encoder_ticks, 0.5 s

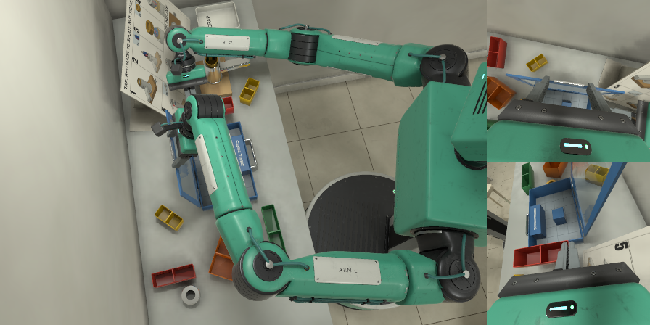R joints 64 21 -39 53 -88 105 -81, 718 -162 109, -28 66 -70, 94 34 -5, 2. L joints 104 11 -98 78 -103 86 87, 724 16 228, 43 17 -89, 36 -93 0, 76. Torso joints 576. Base. Camera 483 397 1296, 5 -33 -94, -99 -15 0
2778,2283,1607,2649,1047,3242,1122,2,3227,2178,931,2932,872,3027,3042,76,576,0,0,2048

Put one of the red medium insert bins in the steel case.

2744,2255,1588,2731,1049,3213,1205,0,3259,2206,946,2968,886,3055,3042,76,576,0,0,2048
